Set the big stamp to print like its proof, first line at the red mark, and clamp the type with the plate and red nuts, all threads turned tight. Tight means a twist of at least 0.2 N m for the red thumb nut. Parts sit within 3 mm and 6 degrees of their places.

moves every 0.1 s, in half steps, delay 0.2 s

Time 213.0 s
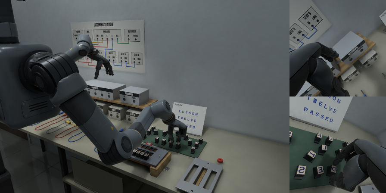C519 R537640488499600499590501544014t517525623i525567625m506544575r487540567e472594398 L435569557500600500439499421096t517513622i529394623m506393625r482393621e342566530

hold
hold
hold
R504506499
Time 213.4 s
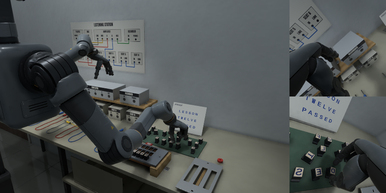C519 R538640488500600500590500544014t517525623i525567625m506544575r487540567e472594398 L435569557500600500439499421096t517513622i529394623m506393625r482393621e342566530

R508512499500502500500
R509518501
R507520502
R504520500
R502514499
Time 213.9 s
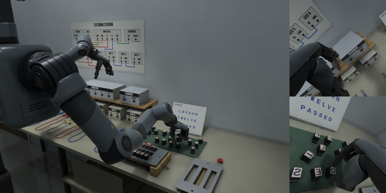C519 R539643488500600499590500544014t517525623i525567625m506544575r487540567e472594399 L435569557500600500439499421096t517513622i529394623m506393625r482393621e342566530

R500508500
hold
hold
Rt500503500i500496500
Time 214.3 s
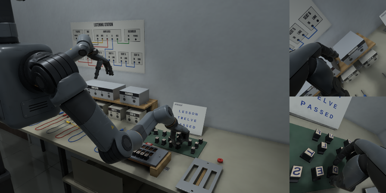C519 R539646488500600500590500544014t517525623i525567625m506544575r487540567e472594400 L435569557500600500439499421096t517513622i529394623m506393625r482393621e342566530

Rt500505500i499494499
Rt500505500i499493499
Rt500504500i499494500
Rt500501500i500499500
Rt501504498i500496498m500500498r500500498
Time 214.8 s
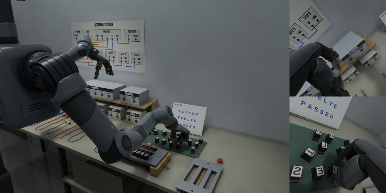C519 R539646488500600500590500544008t517529624i525562625m506544575r487540567e472594400 L435569557500600500439499421096t517513622i529394623m506393625r482393621e342566530

R500498500m500500497r500500497
R500486500t501507499i500494499m500500497r500500497
R499468498m500500497r500500497
R495452498m500500497r500500497
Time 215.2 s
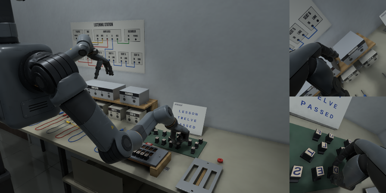C519 R539645488500600500590500544007t517529623i525561624m506544572r487540564e472594400 L435569557500600500439499421096t517513622i529394623m506393625r482393621e342566530

R490444495502498499500t501505499m500500497
R469452486501492497500
R446468478500486496500i500494498m500500498r500501499
R424476469502480493500e475510430
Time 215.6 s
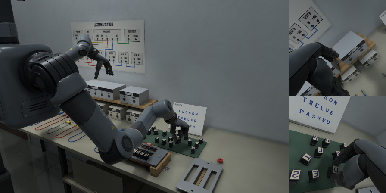C519 R538635488501600501589499545006t516530624i525562625m506544569r487540561e472594396 L435569557500600500439499421096t517513622i529394623m506393625r482393621e342566530

R410476462503478492500e468506418
R401478459502478493500
R400482461498480494500
R396490465490486495500
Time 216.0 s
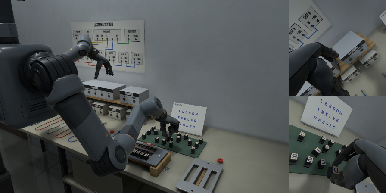C519 R521629481506600503582494557006t516530624i525561625m506544567r487541560e465596380 L435568557500600500439499421096t517513622i529394623m506393625r482393621e342565530

R395496467486492497500
R396500469480498499500
R397502471478502500500
R401504471478504498500e475510503
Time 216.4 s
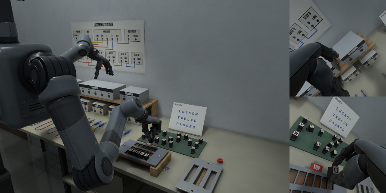C519 R498627473510599496576495565006t516530624i525561625m506544567r487541560e457597372 L435569557499600500439499421096t517513622i529394623m506393625r482393621e342566530

R409506475478502500500e481510507
R433504483483502500500
R458502490489502500500
R479502495
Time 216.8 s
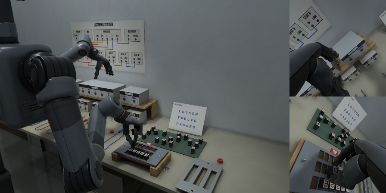C519 R478628467511598481577504564006t516530624i525561625m506544567r487541560e452599372 L435569557500600500439499421096t517513622i529394623m506393625r482393621e342566530

hold
hold
hold
R501516502
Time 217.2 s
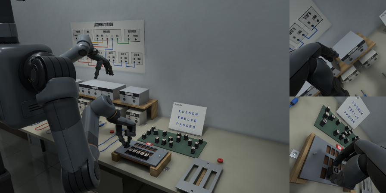C519 R475628465511597478578506563006t516530624i525561625m506544567r487541560e451599373 L435568557500600500439499421096t517513622i529394623m506393625r482393621e342566530

R501528502497502499500
R501528502
R501520502
R500514500
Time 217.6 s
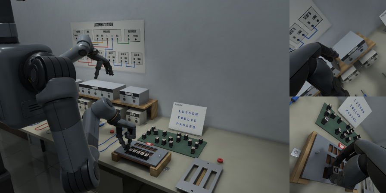C519 R475632466511597477578506562006t516530624i525561625m506544567r487541560e450600373 L435569557500600500439499421096t517513622i529394623m506393625r482393621e342566530

R498508501
R499504503
R498502505503500501500
R501504497515500505500
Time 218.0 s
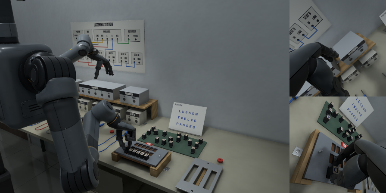C519 R475635466511597477578506562006t516530624i525561625m506544567r487541560e450600373 L435569556500600500439499421096t517513622i529394623m506393625r482393621e342566530

R505508490528500511500
R507510484531500514500
R508510486527500513500
R506506493516500509500
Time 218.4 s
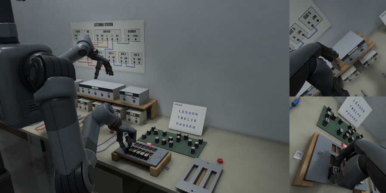C519 R475636465504600492578502563006t516529624i525561625m506544567r487541560e448597364 L435568556500600500439499421096t517513622i529394623m506393625r482393621e342566530

hold
R500502500
hold
hold
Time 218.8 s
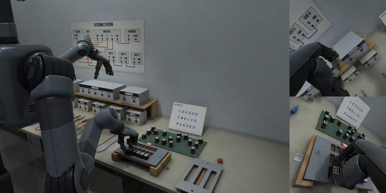C519 R475637465500600499578500563006t516529624i525561625m506544567r487541560e446595360 L435569557500600500439499421096t517513622i529394623m506393625r482393621e342566530

hold
Rt501503499i500497499
Rt500499500i500499500
Ri500501500
Rt500498500i500502500
Rt500498500i500502500
Rt500497500i500502500
Rt500499500i500503500m500500502r500500502
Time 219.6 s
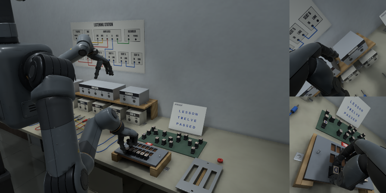C519 R475637464500600499578500563010t516527624i525563625m506544567r487541560e446595360 L435569557500600500439499421096t517513622i529394623m506393625r482393621e342566530

Rm500500505r500499504
Rt500501500i500501500m500500506r500499505
R499498498t501501500
R499490498m500500503r500500502
R499474498
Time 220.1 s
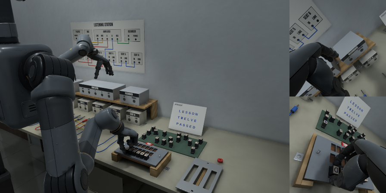C519 R475637464500600499578500563012t516526624i525566625m506544573r487540565e446595360 L435569557500600500439499421096t517513622i529394623m506393625r482393621e342566530

R503466503500498500500t500498500i500502500r500500501e516498502
R512468510501492502500
R531480520501482504500
R552490534502472506500
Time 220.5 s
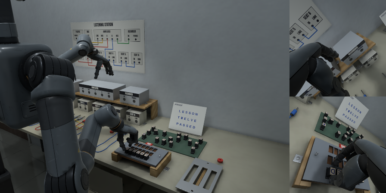C519 R476632465500600500577500564013t517526624i525567625m506544575r487540566e449594360 L435568556500600500439499421096t517513622i529394623m506393625r482393621e342566530

R567496547502462506500
R576498554505456507500
R582498558505454507500
R584500558503452507500
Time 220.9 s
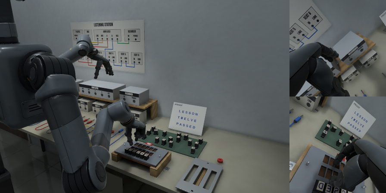C519 R487630473496600500560502580014t517525624i525568625m506544575r487540567e464591365 L435568556500600500439500421096t517513622i529394623m506393625r482393621e342566530

R585504560505452507500
R585510560508456503500
R584518558512458498500
R584528556515460494500
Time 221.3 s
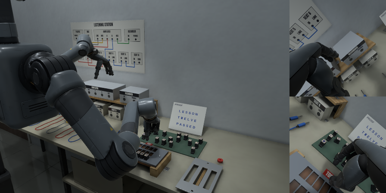C519 R505630486491600501529502596014t517525624i525568625m506544575r487540567e482583377 L435569556500600500439500421096t517513622i529394623m506393625r482393621e342566530

R580532553518462495500
R578534552518464495500
R564530544516470496500
R542520531512478498500
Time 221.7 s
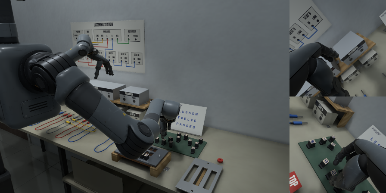C519 R523636498492599509500491600014t517525624i525568625m506544575r487540567e490578394 L435569556500600500439500421096t517513622i529394623m506393625r482393621e342566530

R521510516507488497500
R508502503
hold
hold
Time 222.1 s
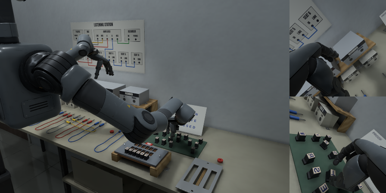C519 R532640504492598515486484598014t517525624i525568625m506544575r487540567e491577403 L435569557500600500439499421096t517513622i529394623m506393625r482393621e342566530

hold
R502506506
R503514507
R503520507
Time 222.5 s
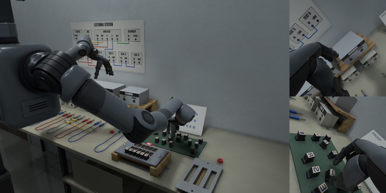C519 R532640503492598515486484598014t517525624i525568625m506544575r487540567e491577404 L435569557500600500439499421096t517513622i529394623m506393625r482393621e342566530

R502524506
R501520504
R501514502t500504500i500496500
R500508500t500506500i499494500
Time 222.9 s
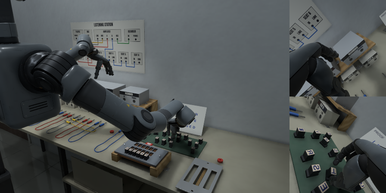C519 R532644505492598515486484598014t517525624i525568625m506544575r487540567e490577407 L435569557500600500439499421096t517513622i529394623m506393625r482393621e342566530

Ri499494500
Rt500505500i499494500
Rt500502500i499497499
Rt501505498i500494497m500500498r500500498
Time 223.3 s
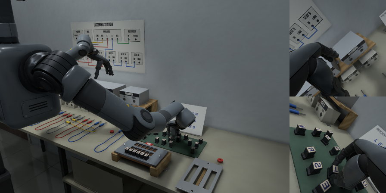C519 R532646505492598516486483598007t517529624i525563626m506544575r487540567e490578408 L435569557500600500439499421096t517513622i529394623m506393625r482393621e342566530

R500498500m500500497r500500497
R500486500t501507498i499493498m500500497r500500497
R499468498500498500500m500500497r500500497
R499450496500496500500m500500497r500500497
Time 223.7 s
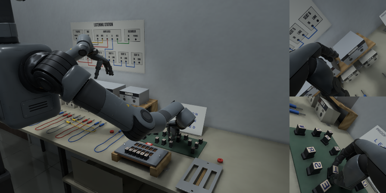C519 R532645505492598515486484598007t517529623i525561624m506544572r487540564e490577407 L435569557500600500439499421096t517513622i529394623m506393625r482393621e342566530

R495442493498492501500
R485454482497478499500m500500497r500501498
R475470469497462497500
R466478457495448498500
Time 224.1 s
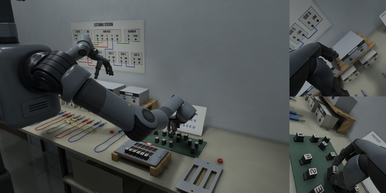C519 R532635504491599514481484597006t516530623i525561625m506544569r487540561e493575403 L435569556500600500439499421096t517513622i529394623m506393625r482393621e342566530

R464476450493438498500
R460476447492434497500
R458478446494432496500
R458484447494430500500
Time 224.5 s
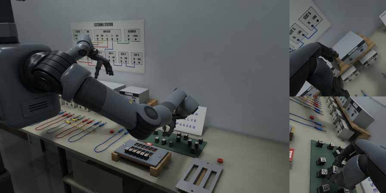C519 R524630494490599507444489582006t516530623i525561625m506544567r487541560e495571402 L435569557500600500439499421096t517513622i529394623m506393625r482393621e342566530

R464490450493428505500
R467496453491428510500
R468500455488426513500
R468502456485426512500e504476550
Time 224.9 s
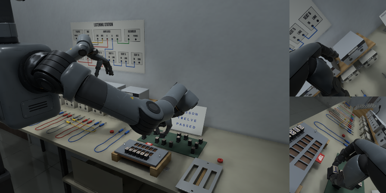C519 R516627483489599497411491544006t516530623i525561625m506544567r487541560e497568406 L435568556500600500439499421096t517513622i529394623m506393625r482393621e342566530

R466502457485426510500e508466544
R466502457484426508500e510462537
R466502457483428506500e510462532
R469502458484430504500e510462526
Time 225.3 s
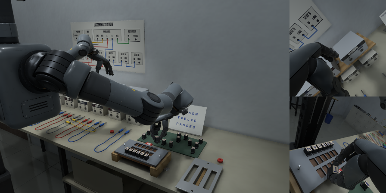C519 R509627473487597480401485493006t516530623i525561625m506544567r487541560e498562415 L435569557500600500439499421096t517513622i529394623m506393625r482393621e342566530

R470502460484436502500e510462522
R475502469487452501500e509468518
R485502482492470501500e504474511
R495500491496486501500
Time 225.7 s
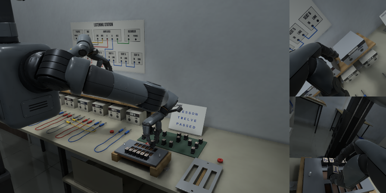C519 R502627464498594465416480449006t516530623i525561625m506544567r487541560e501555419 L435569557499600500439499421096t517513622i529394623m506393625r482393621e342566530

hold
hold
hold
R497518499503504497500e501496502
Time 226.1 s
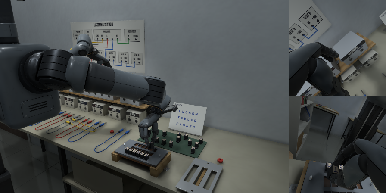C519 R501627462501593463422478442006t516530623i525561625m506544567r487541560e501553420 L435569557500600500439499421096t517513622i529394623m506393625r482393621e342566530

R495534498506506493500e502494499
R497532499e499498503
R498520501
R500512500502500499500
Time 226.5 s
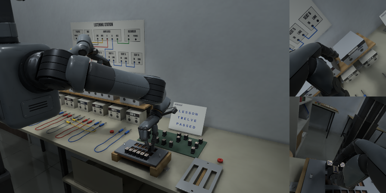C519 R501632461503594465420481443006t516530623i525561625m506544567r487541560e501553420 L435569557500600500439499421096t517513622i529394623m506393625r482393621e342566530

R500508500
R500504504
R498502505503500501500
R499502498515500505500
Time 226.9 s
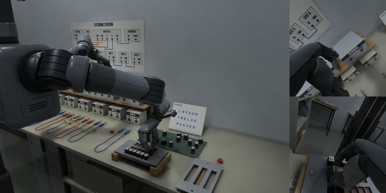C519 R501635462503594466419482443006t516530623i525561625m506544567r487541560e500553421 L435569557500600500439499421096t517513622i529394623m506393625r482393621e342566530

R503506490528500511500
R505508485531500514500
R506508487527500513500
R504504494514500509500
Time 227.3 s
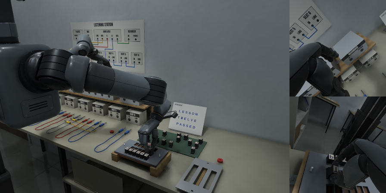C519 R501636462498598479420486441006t516530623i525561625m506544567r487541560e503552413 L435569557500600500439499421096t517513622i529394623m506393625r482393621e342566530

hold
R500500500
hold
hold
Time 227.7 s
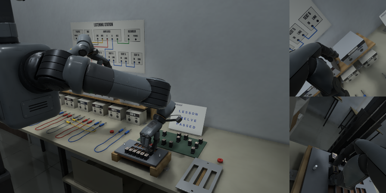C519 R502637461493599488421487440006t516530623i525561625m506544567r487541560e504552410 L435569557500600500439499421096t517513622i529394623m506393625r482393621e342566530

hold
Rt502503499i500497499
Rt501500500i500500501
R501500502t500499500i500501500
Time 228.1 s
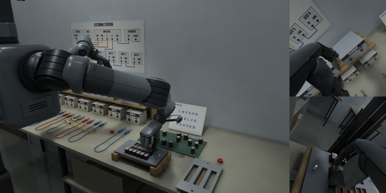C519 R502637461493599488421487440006t516530623i525561625m506544567r487541560e504552410 L435569556500600500439499421096t517513622i529394623m506393625r482393621e342566530

Rt499499500i500501500
Rt499498500i500502499
Rt500498500
hold
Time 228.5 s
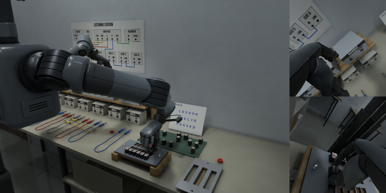C519 R502637461493599488421487440009t516528623i525563625m506544567r487541560e503552410 L435569557500600500439499421096t517513622i529394623m506393625r482393621e342566530

Rt501500500i500502500m500500503r500500502
Rm500500505r500499504
Rm500500506r500499505
R500490500
